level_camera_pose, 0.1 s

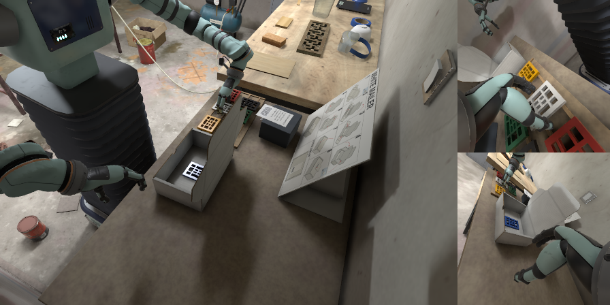R -211 514 324, 13 99 6, 89 -14 44, 66, tips 13 0 104, 17 79 105, 3 79 105. L 20 636 804, 0 100 0, 41 0 91, 68, tips 13 1 105, 18 -80 105, 4 -80 105. Base. Camera 665, 4 75 66, 100 -6 0
R447628331513599506589486544066t500500500i500500500m500500500 L505659451500600500541500591068t500500500i500500500m500500500 B500500500

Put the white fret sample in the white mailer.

L505660451500600500541500591068
